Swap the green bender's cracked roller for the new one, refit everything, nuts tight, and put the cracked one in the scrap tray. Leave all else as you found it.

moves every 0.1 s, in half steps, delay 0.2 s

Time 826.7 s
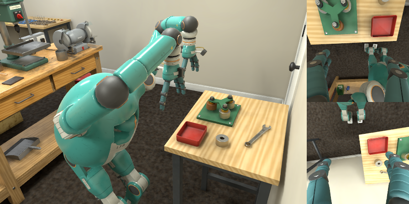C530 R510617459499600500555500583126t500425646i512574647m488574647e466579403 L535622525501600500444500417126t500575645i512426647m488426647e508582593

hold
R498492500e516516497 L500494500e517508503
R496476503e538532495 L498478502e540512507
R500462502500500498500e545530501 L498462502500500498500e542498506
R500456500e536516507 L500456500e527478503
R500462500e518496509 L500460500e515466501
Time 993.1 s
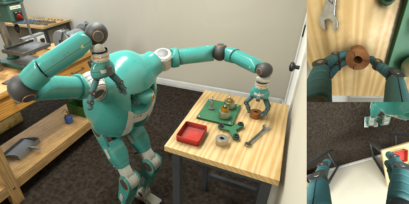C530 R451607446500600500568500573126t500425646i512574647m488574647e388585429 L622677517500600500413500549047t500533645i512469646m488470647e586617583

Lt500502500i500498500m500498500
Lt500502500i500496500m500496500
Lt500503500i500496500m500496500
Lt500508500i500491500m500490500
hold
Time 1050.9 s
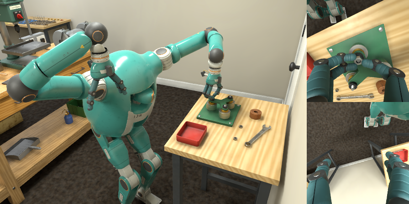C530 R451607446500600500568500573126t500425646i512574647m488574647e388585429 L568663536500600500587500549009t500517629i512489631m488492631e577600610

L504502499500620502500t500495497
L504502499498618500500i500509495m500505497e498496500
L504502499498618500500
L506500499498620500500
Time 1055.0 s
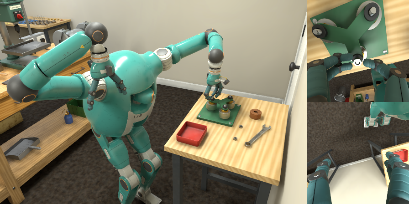C530 R451607446500600500568500573126t500425646i512574647m488574647e388585429 L568663536500600500432500427021t500520630i512481631m488481631e577602610

L500500502502380498500
L500500500502382498500
L500500500500382498500
L500500500500382500500e498494498
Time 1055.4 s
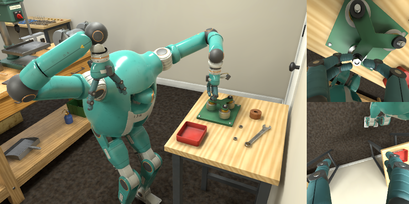C530 R451607446500600500568500573126t500425646i512574647m488574647e388585429 L568663536500600500514500401021t500520630i512481631m488481631e577602610

L500500500500382500500
L500500500502382498500
L500500502502382498500
L500500500500382498500
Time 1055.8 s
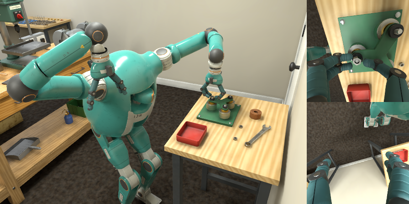C530 R451607446500600500568500573126t500425646i512574647m488574647e388585429 L568663536500600500585500448021t500520630i512481631m488481631e577601610

L500500500500382500500e498494500
L500500500502382500500
L500500500502380498500
L498502500500390498500
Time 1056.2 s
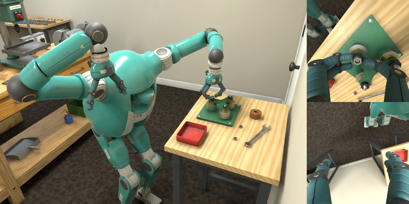C530 R451607446500600500568500573126t500425646i512574647m488574647e388584429 L568663536500600500594500533021t500520630i512481631m488481631e577601610

L498500500500432500500
L500500500500474500500
hold
hold
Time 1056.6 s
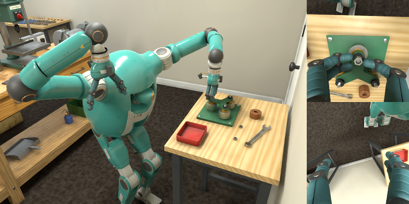C530 R451607446500600500568500573126t500425646i512574647m488574647e388584429 L568663536500600500548500588021t500520630i512481631m488481631e577600610

Lt500496500i500505500m500504500
Lt500495500m500505500
Li500506500m500505500
Lt500501500i500506500m500505500
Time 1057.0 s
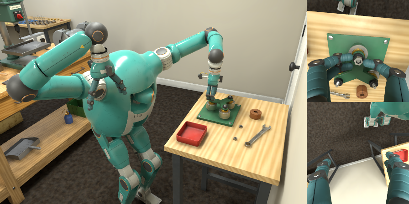C530 R451607446500600500568500573126t500425646i512574647m488574647e388584429 L568663536500600500546500589018t500518630i512483631m488483631e577601610

Li500506500m500505500
Li500506500m500505500
L500500500i500501499m500505499
Lm500505500
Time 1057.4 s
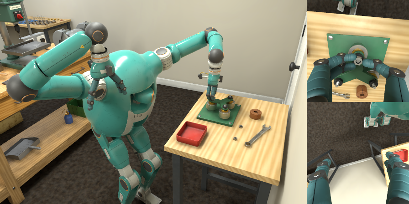C530 R451607446500600500568500573126t500425646i512574647m488574647e388584429 L568663536500600500546500589012t500519630i512489631m488489631e577600610

Lt500497499i500502498m500501499
Lt500495498i500505498m500502499
L500500502500508500500t500494497i500506497m500503497
L500500500500550502500m500503498
L500500500500594502500i500507497e500498500
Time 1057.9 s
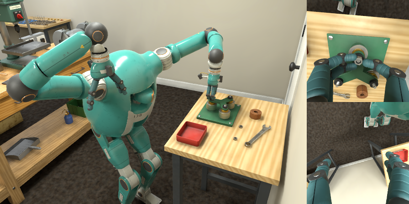C530 R451607446500600500568500573126t500425646i512574647m488574647e388584429 L568663536500600500546500589010t500518630i512490631m488491631e577600610

L502500500498614500500t500495498m500503498
L502500500498618500500
L502500500500618500500t500494497i500508496m500504498
L502500500500620502500
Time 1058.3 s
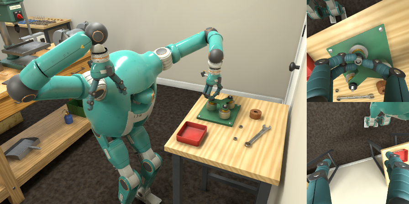C530 R451607446499600500568500573126t500425646i512574647m488574647e388585429 L568663536500600500587500549009t500517629i512490631m488491630e577600610

L504500499498620502500e498496500
L504500499498618502500i500509495
L504500497498618500500m500505497
L504500497498620500500
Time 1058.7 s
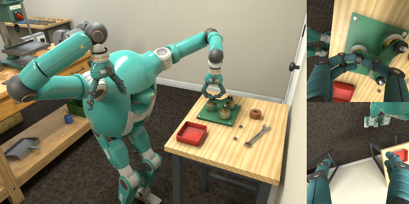C530 R451607446500600500568500573126t500425646i512574647m488574647e388585429 L568663536499600500593501463009t500516629i512489632m488491630e577601610

L504500497498620500500i500508496
L504500497498618500500
L503500495498618502500i500509495e500496500
L503500495498620502500
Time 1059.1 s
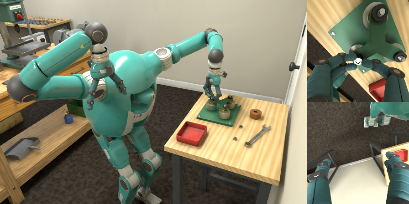C530 R451607446500600500568500573126t500425646i512574647m488574647e388585429 L568663536500600500530500404009t500516629i512489632m488491631e577602610

L503500495498620502500
L503500495498618502500
L501500494498618502500
L501500494496620503500
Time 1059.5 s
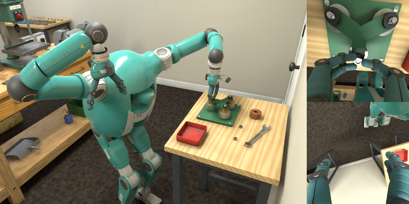C530 R451607447500600500568500573126t500425646i512574647m488574647e388585429 L568663536500600501444501417009t500516629i512490631m488491631e577602610

L499500494498620502500
L499500496498618502500e500498498
L499500496498620502500
L499500496498620502500
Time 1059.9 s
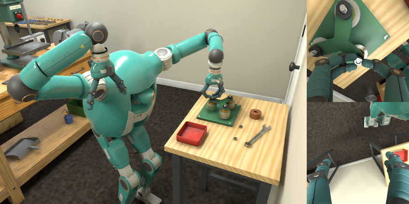C530 R451607447500600500568500573126t500425646i512574647m488574647e388585429 L568663536500600500400500491008t500516629i512490631m488491631e577603610

L497500496498618502500
L498500498498618502500
L498500498500620502500e501498496
L498500498500612502500
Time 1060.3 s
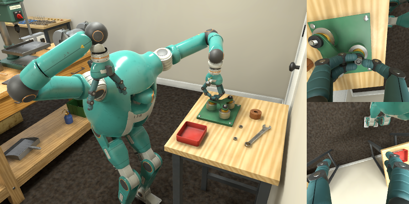C530 R451607446500600500568500573126t500425646i512574647m488574647e388585429 L568664536500600500430500571008t500517629i512490631m488491630e577603610

L500500500500570500500
L500500500500526500500
Lt500495498i500506496m500504498
hold
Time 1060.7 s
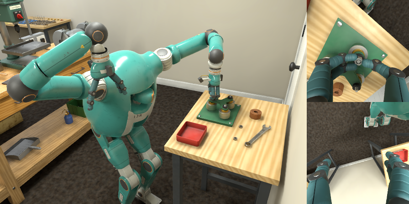C530 R451607446500600500568500573126t500425646i512574647m488574647e388585429 L568664536500600500496500600009t500517629i512490631m488491630e577603610

L500500500500498500500t500497499i500505498m500503499
L500500500500496500500t500499499i500502499m500501499
L500500500500484500500t500501500i500499500m500499500
L500500500500446500500t500502500i500498500m500498500
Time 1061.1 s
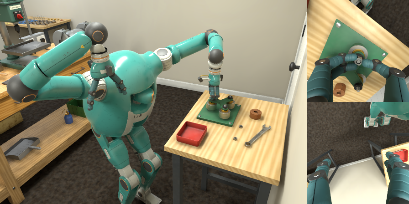C530 R451607446500600500568500573126t500425646i512574647m488574647e388585429 L568664536500600500498500600009t500517629i512490631m488491630e577603610

L500500500500406498500t500503500i500496500m500496500
L500500500502386498500t500504500i500495500m500496500
L500500500502382498500t500504500i500491499m500492500
L500500500500382498500t500501500i500494499e498494500
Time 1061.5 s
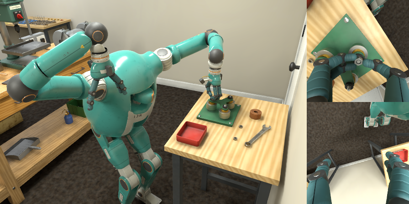C530 R451607446500600500568500573126t500425646i512574647m488574647e388585429 L568663536500600500461500592013t500519630i512489631m488489631e577603610

L500500500500382498500t500498500
L500500500500382500500
L500500498500382500500
L500500498502382498500e500494500
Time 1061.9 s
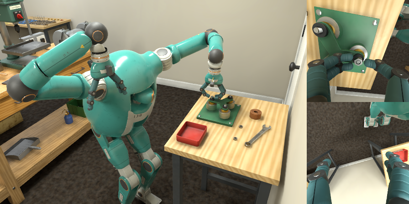C530 R451607446500600500568500573126t500425646i512574647m488574647e388584429 L568663536500600500404500528022t500521629i512482630m488482631e577602610

L500500500502382498500
L500500500500380498500
L500500500500380498500
L502500500502382498500
